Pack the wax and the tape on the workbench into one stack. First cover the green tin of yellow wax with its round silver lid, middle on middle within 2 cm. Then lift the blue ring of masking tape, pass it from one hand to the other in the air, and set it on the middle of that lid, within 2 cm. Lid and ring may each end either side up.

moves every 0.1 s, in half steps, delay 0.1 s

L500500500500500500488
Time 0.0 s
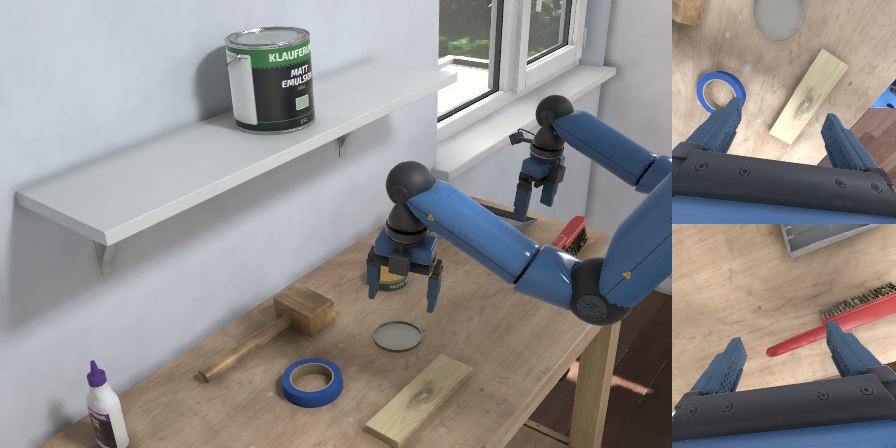C526 R600676610490599507573502569094e665640558 L522668514495599511594508467094e590638471

R498492502 L501496504502498500500
R495482505504502503500 L502492513504494501477
R490466510507504507500 L504488525506488501500
R485450514508506510500 L506480536508480501488
R480434519508508512500 L510474545512474502500
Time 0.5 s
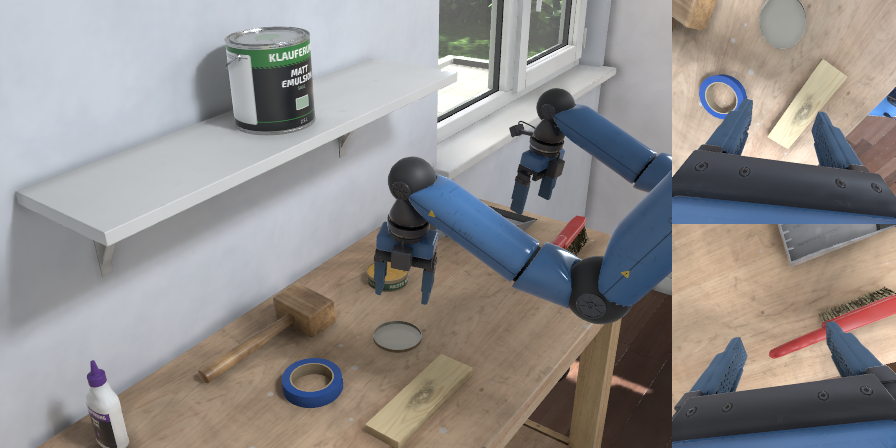C526 R599670612487599511574502567094e665640558 L522666518493599514596510474064e590637471

R480426519510508512500 L513470553514472502488
R482424519512508512500 L514470555516472501500
R483424515512508514500 L514468555516472499489
R486432512510508512500 L517468552517472497500
R492448509506506509500 L521468553517472497500
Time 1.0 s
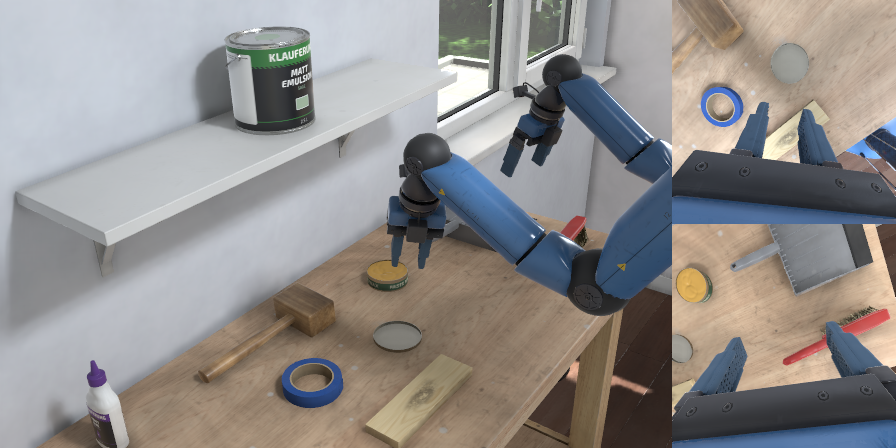C526 R594650617476595522579505562094e661637561 L526658532488596525599512502036e591637475

R495466505505502507500 L521468553517472497500
R497484504 L523466553519474495500
R500494502 L526466549518476493500
R500498500500502500500 L523470543516478493500
L518476534513482494500
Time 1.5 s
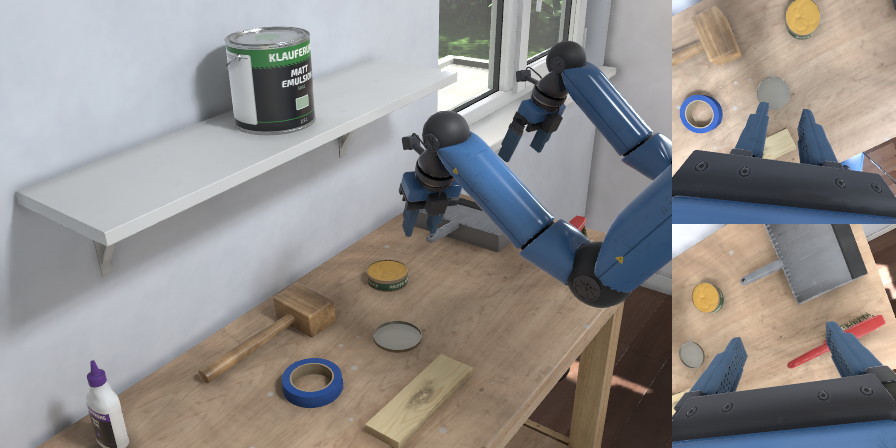C526 R593644618473593526580506560094e659636562 L532649546485592536596505528036e593636479

L512484523511488496500
L508490512507494497500
hold
hold
R502500500 L500500500
R502502500 L500504500
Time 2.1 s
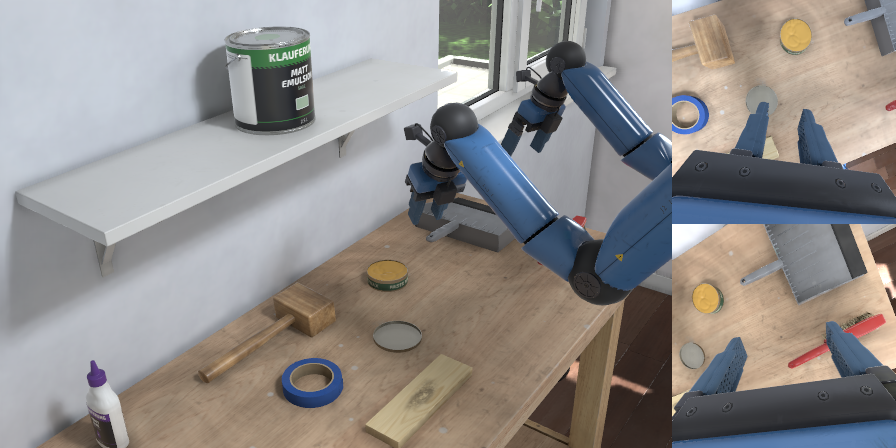C526 R592644618473593526580506560094e659636562 L534646551484590541593500536036e593636481

R500510500e500510500 L500510500e500510500
R500520500e500522502 L500520500e500522502
R500530500e498532502 L500530500e498532502
R500538500e500538500 L500538500e500538500
R500546500e502542498 L500546500e502542498
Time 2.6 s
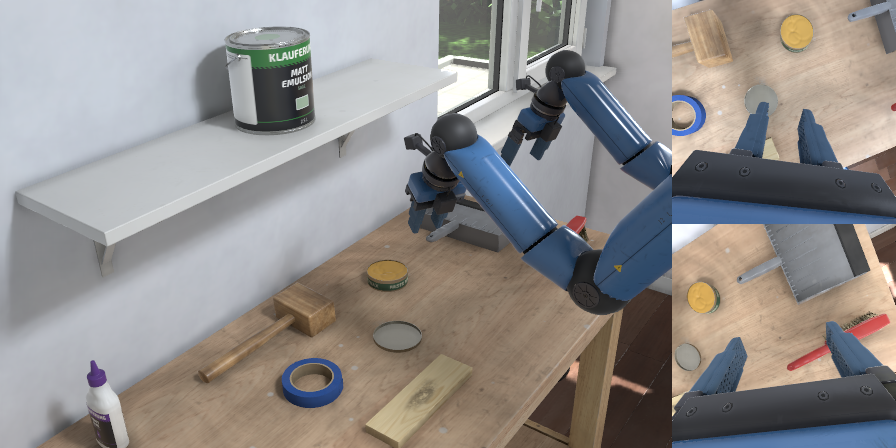C526 R593649618473593526580506560094e659640562 L534651551484590541593500536036e593640481

R500552500e505544497 L500552500e503544496
R500546500e502542498 L500546500e502542498
R500540498e500540500 L500538498e500540500
R500538498e500540500 L500538498e500540500
R500540500e500540500 L500540500e500540500
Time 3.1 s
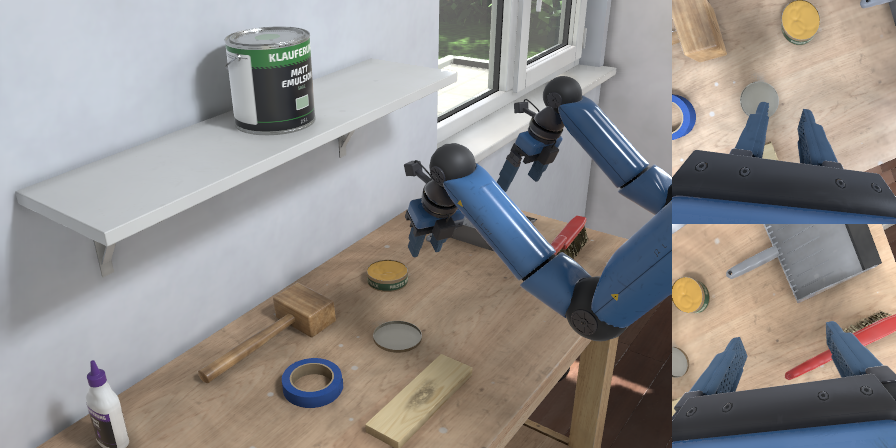C526 R592662618473593526580506560094e660652562 L534664551484590541593500536036e594652480

R500538500e500540502 L500538500e500540502
R502538500e500540502 L500538500e500540502
R502536500e500540502 L500538500e500540502
R500540500e500540500 L502540500e500540500
R500538500e500540500 L502538500e500540500
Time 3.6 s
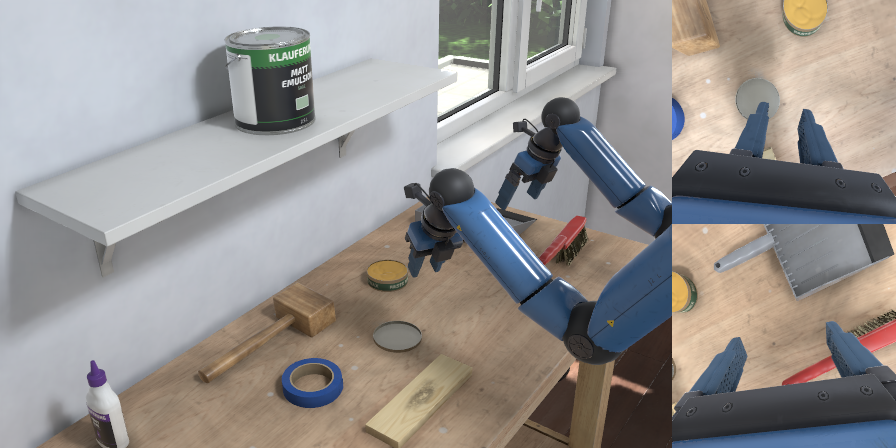C526 R593673618473593526580506560094e660663562 L534675551484590541593500536036e594663480

R500538498e500540500 L500538498e500540500
R500538498e500540500 L500540498e500540500
R500540500e500540500 L500540500e500540500
R500540500e500540502 L500538500e500540502
R500540500e500540502 L500538500e500540502
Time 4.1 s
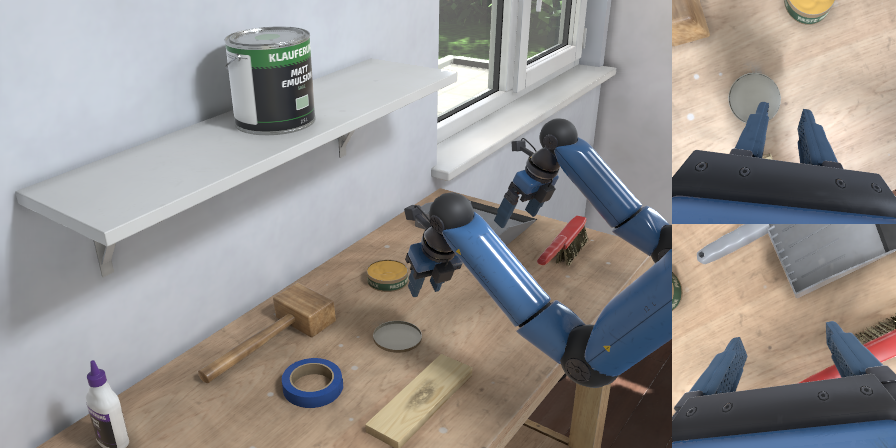C526 R593685618473593526580506560094e660674562 L534687551484590541593500536036e594674480

R500540500e500540500 L500540500e500540500
R500538500e500540500 L500540500e500540500
R500540498e500540500 L500540500e500540500
R500536500e498540502 L500536500e500540502
R502526500e495538505 L500526500e495538505
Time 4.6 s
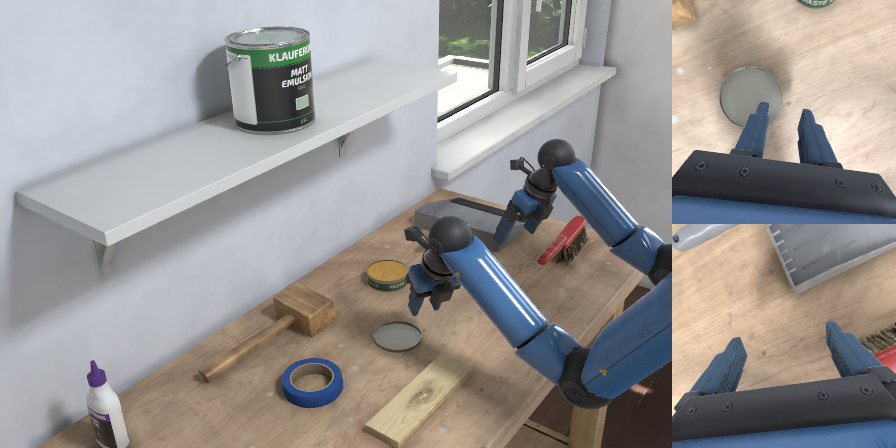C526 R592696618473593526580506560094e660685562 L534698551484590541593500536036e594685480

R502516500e495524503 L502516500e497524504
hold
hold
hold
L500502498
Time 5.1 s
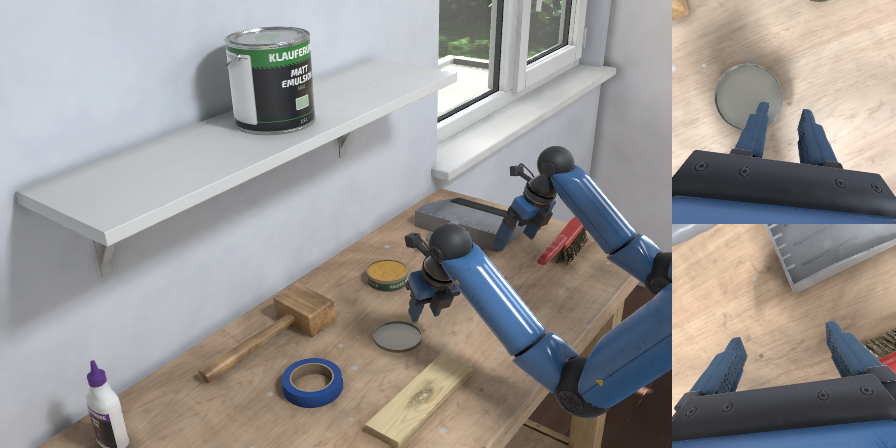C526 R593699618473593526580506560094e659691562 L534701551484590541593500536036e593691481

hold
L498502500500500500495
L497510504
L494522509500500500491
L492536513
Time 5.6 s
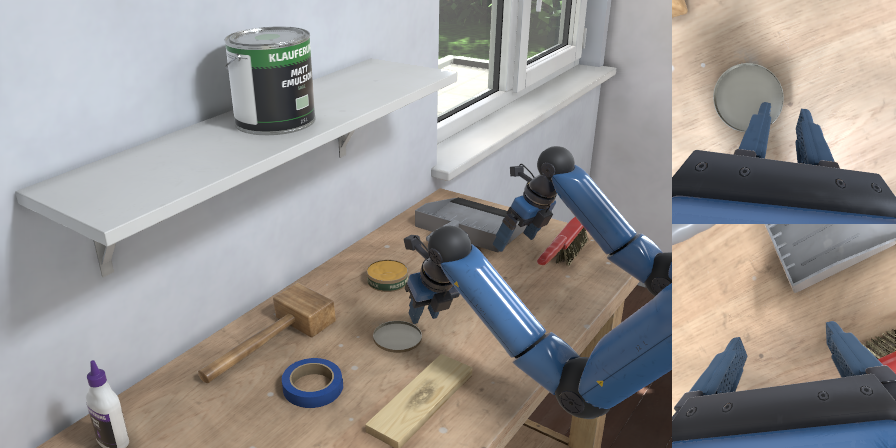C526 R593699618473593526580506560094e659691562 L534702551484590541593500536028e594691481

L491546517500500500496
L491544517
L494532513500500500496
L496520509
L499510504
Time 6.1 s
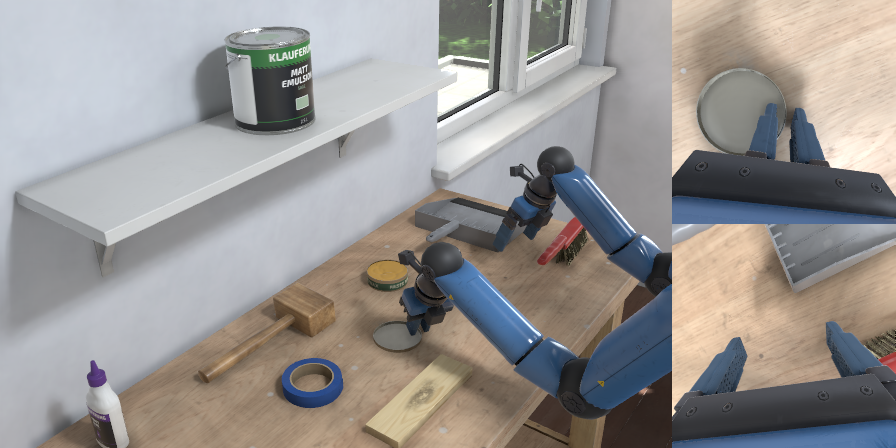C526 R593699618473593526580506560094e659691562 L532713555485590541593500536019e594691481

L502508502
hold
hold
L500504502500500500493
L500502502
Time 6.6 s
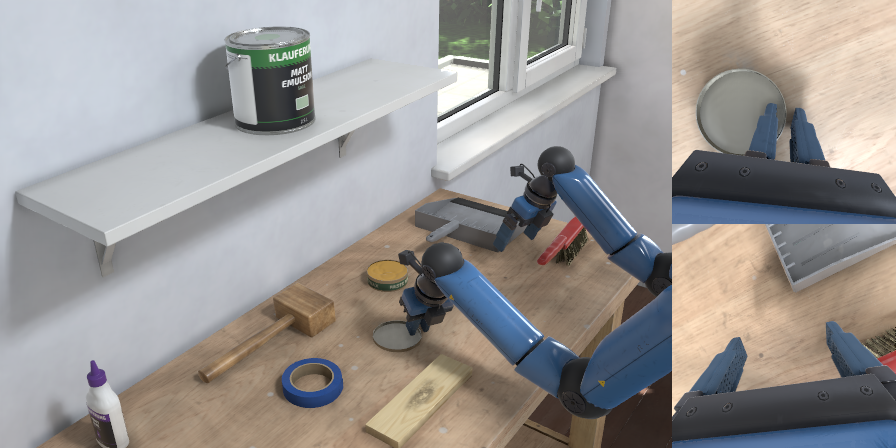C526 R593699618473593526580506560094e659691562 L531713556484590541593500536019e594691481

L502502502500500498492
L502502500500500498495
hold
L500502500500500500497
hold
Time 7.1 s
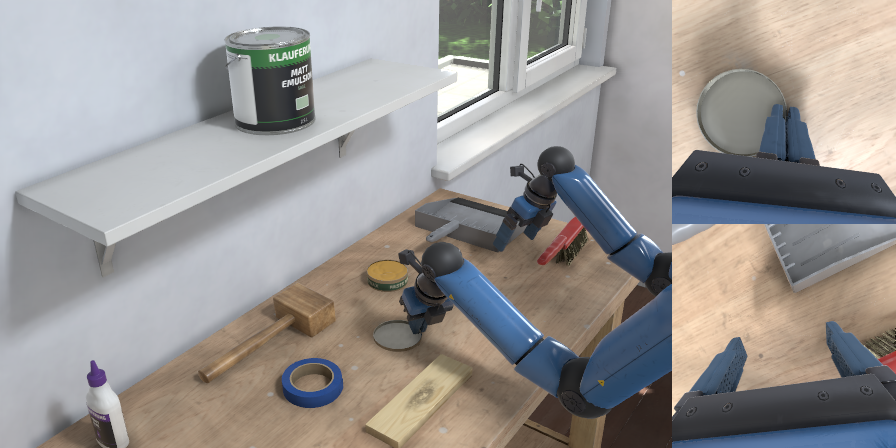C526 R593699618473593526580507560094e659691562 L532713556484590541593500536002e594691481

L500502498500500500497
hold
hold
L500492500
L500482502
